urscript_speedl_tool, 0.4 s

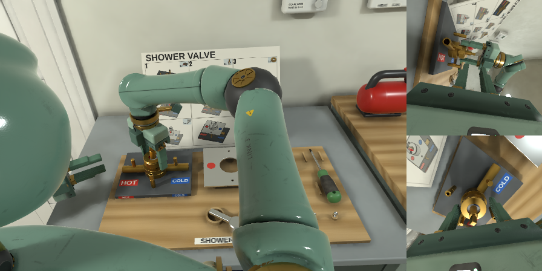R -158 524 571, 1 100 1, 71 0 -70, 66. L -284 484 514, 90 0 44, 0 -100 0, 26. Base. Camera 599, -3 62 78, 100 5 0

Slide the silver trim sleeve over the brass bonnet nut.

speedl(in_tool([0.035, 0.034, -0.093, 0.00, 0.00, 0.00]), a=5) # right
rq_move(71) # right
speedl(in_tool([0.000, 0.000, 0.000, 0.00, 0.00, 0.00]), a=5) # left
rq_move(195) # left
set_base([0.000, 0.000, 0.000])
